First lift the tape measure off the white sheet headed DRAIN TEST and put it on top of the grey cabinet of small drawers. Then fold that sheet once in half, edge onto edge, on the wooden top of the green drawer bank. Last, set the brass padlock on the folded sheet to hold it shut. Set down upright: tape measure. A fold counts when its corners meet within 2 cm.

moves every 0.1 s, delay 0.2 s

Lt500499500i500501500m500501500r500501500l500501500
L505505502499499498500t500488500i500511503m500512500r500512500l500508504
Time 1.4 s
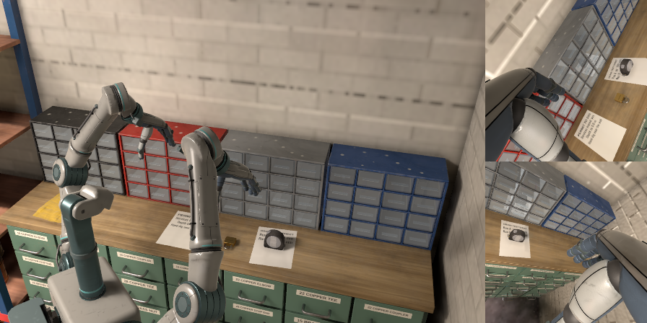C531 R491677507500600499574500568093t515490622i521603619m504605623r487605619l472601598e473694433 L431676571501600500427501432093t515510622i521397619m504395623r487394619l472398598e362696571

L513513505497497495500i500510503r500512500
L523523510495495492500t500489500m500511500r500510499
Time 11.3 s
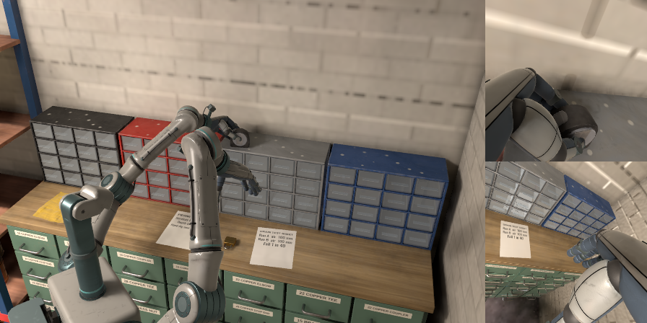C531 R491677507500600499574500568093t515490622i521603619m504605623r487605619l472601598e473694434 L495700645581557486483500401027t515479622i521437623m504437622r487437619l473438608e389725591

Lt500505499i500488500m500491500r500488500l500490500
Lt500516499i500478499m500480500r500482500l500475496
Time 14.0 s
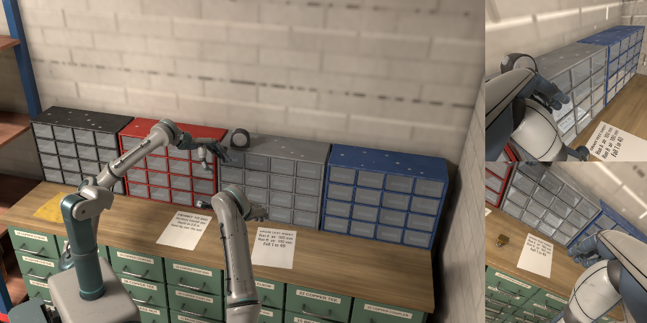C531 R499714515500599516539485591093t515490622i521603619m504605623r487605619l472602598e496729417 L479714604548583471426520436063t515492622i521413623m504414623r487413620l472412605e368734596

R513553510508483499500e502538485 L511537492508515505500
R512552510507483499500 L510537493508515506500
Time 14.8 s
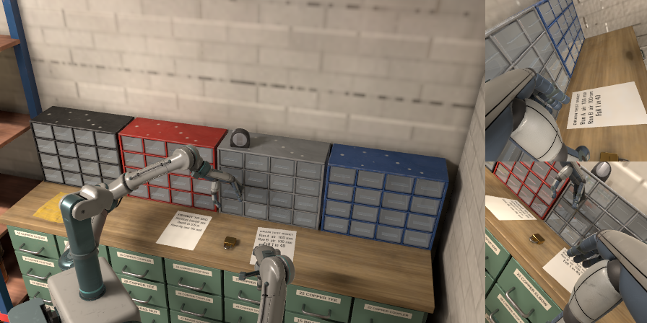C531 R510761524488593534488464593093t515490622i521603619m504605623r487605619l472602598e497756410 L487748598520596478403516481063t515492622i521413623m504414623r487413620l472412605e376743598

R513551510507484499500e503527519 L509544504506509504500
R511546509506485499500e502524520 L508540509503506502500
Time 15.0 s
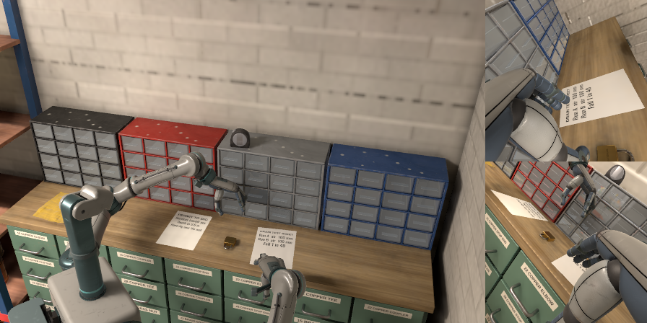C531 R513773527484591537475460588093t515490622i521603619m504605623r487605619l472602598e498763413 L489757597514597482401513493063t515492622i521413623m504414623r487413620l472412605e379746598

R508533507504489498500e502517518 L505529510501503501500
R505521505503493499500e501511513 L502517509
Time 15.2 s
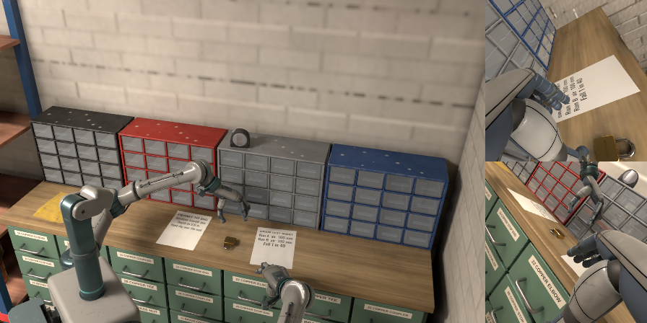C531 R516784529479589540465455582093t515490622i521603619m504605623r487605619l472602598e498768418 L491766598510598486401510499063t515492622i521413623m504414623r487413620l472412605e380748598

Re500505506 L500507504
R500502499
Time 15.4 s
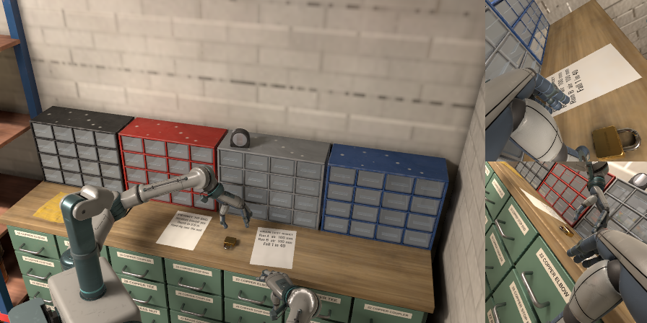C531 R517790530477588541458453578093t515490622i521603619m504605623r487605619l472602598e498771421 L492772601509599486400510501063t515492622i521413623m504414623r487413620l472412605e381750598

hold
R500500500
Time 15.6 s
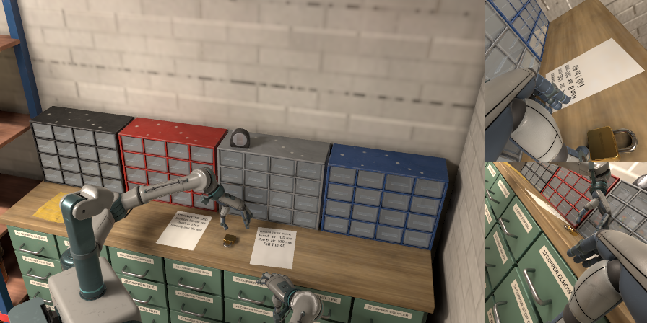C531 R517791530476588541457452577093t515490622i521603619m504605623r487605619l472602598e498771421 L492773601510599486400510501063t515492622i521413623m504414623r487413620l472412605e381750598

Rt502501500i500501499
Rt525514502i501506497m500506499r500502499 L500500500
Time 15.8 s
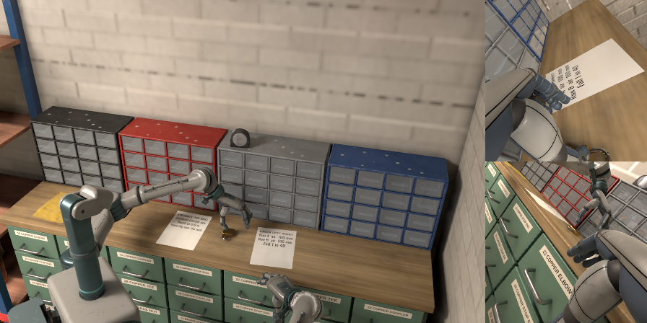C531 R517792530477588541457452577093t515490622i521603619m504605623r487605619l472602598e498771421 L492773601510599486400510501063t515492622i521413623m504414623r487413620l472412605e381750598

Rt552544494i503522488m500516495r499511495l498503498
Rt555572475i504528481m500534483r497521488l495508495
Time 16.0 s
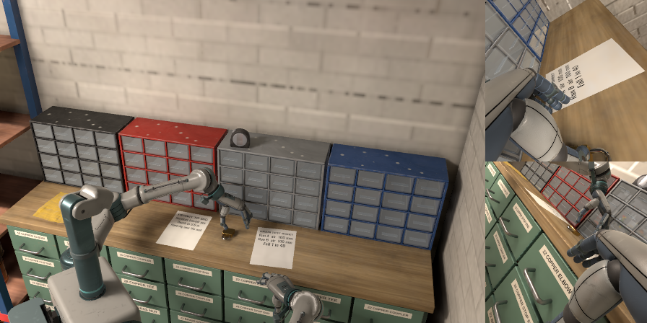C531 R517791530477588541457453577093t517491622i521604619m504605623r487606619l472602598e498771421 L492773601510599486400510501063t515492622i521413623m504414623r487413620l472412605e381750598

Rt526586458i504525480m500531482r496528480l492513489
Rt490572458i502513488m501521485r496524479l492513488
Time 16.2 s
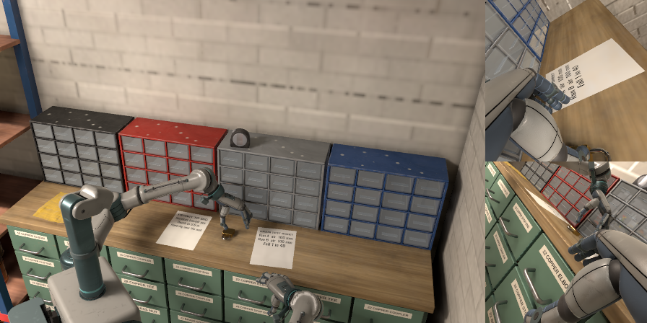C531 R517791530477588541457453577086t556517621i523619612m504617620r487613616l470603597e498771421 L492773601510599486400510501063t515492622i521413623m504414623r487413620l472412605e381750598

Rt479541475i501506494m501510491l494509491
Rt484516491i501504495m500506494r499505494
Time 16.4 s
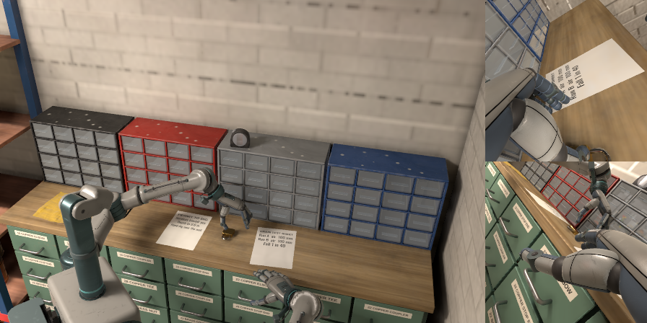C531 R517791530477588541457453577047t579575591i526635599m504640606r484632603l465612590e498771421 L492773601510599486400510501063t515492622i521413623m504414623r487413620l472412605e381750598

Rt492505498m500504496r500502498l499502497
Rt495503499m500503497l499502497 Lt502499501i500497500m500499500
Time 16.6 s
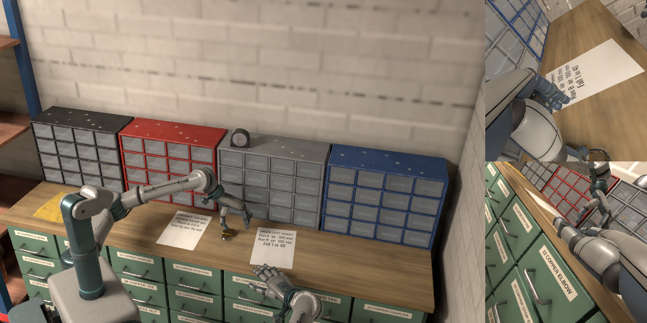C531 R517791530477588541457453577027t562600576i526638595m505646601r482640594l461618585e498771421 L492773601510599486400510501063t515492622i521413623m504414623r487413620l472412605e381750598

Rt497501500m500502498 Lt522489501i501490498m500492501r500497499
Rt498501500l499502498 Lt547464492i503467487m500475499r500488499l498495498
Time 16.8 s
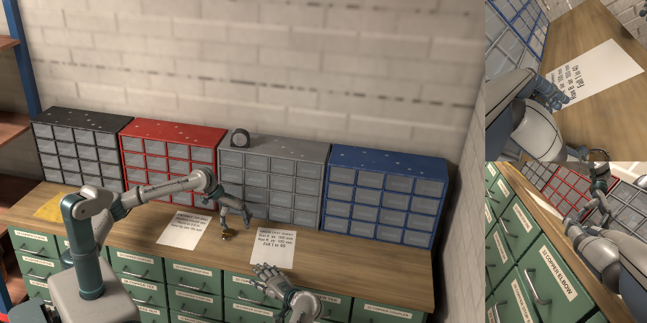C531 R517791530477588541457453577027t558602575i527640593m504648599r482641593l461619583e498771421 L492773601510599486400510501064t515492622i521413623m504414623r487413620l472412605e381750598

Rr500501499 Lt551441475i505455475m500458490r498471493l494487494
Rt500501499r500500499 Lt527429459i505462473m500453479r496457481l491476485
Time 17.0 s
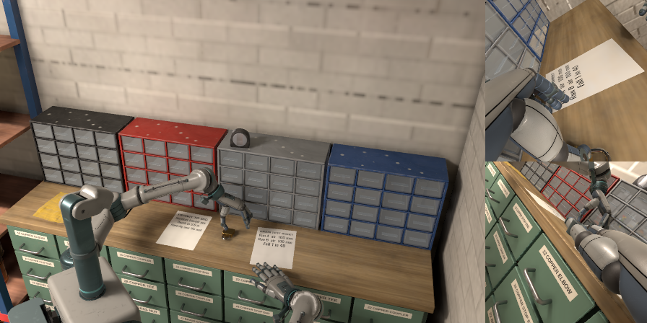C531 R517791530477588541457453577027t556603575i527640592m504649597r483642593l460620582e498771421 L492773601510599486400510501064t530486623i521405622m504408623r487411619l472412605e381750598

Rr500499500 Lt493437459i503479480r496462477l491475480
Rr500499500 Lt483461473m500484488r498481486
